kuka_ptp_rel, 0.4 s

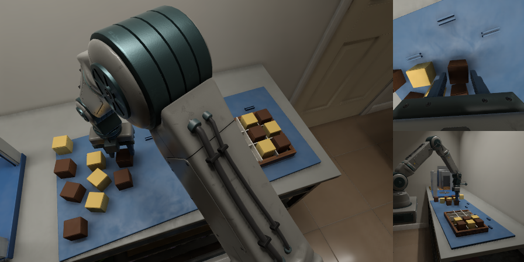R joints -24 42 4 99 -5 39 40, 534 242 73, 0 -1 -100, -17 -99 1, 51. Torso joints 536. Base. Camera 130 134 696, 54 -18 -82, -31 -95 1

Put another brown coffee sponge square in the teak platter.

PTP_REL {A1 -0.12, A2 1.50, A3 -0.15, A4 0.05, A5 -0.06, A6 -1.47, A7 0.08}
GRIP(44.8)
